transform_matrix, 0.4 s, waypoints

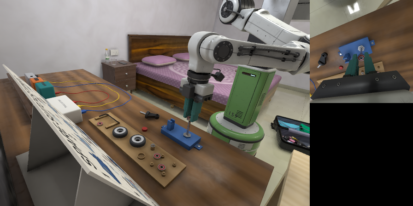R 713 165 106, 1 1 -100, -2 100 1, 21. Camera 1093 461 370, -54 -72 -44, -82 57 7
matrix: -1.000 -0.019 0.006 0.713 -0.019 1.000 0.007 0.165 -0.006 0.007 -1.000 0.106; gripper: 0.021

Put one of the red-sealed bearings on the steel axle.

matrix: -1.000 -0.015 0.008 0.712 -0.015 1.000 0.011 0.165 -0.008 0.011 -1.000 0.092; gripper: 0.000
